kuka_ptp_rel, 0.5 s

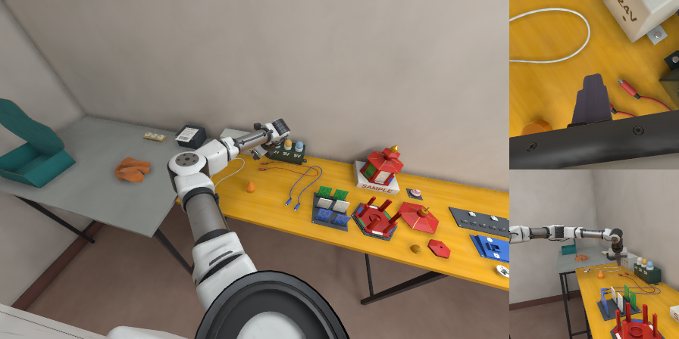R joints -46 87 97 83 -60 -88 77, 868 140 74, 22 42 -88, 89 -45 1, 0. Torso joints 641. Camera 248 17 654, 68 14 -72, 20 -98 0

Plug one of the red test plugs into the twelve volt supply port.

PTP_REL {A1 2.47, A2 -0.76, A3 -0.34, A4 -1.52, A5 -0.09, A6 -2.87, A7 -5.07}
GRIP(26.0)
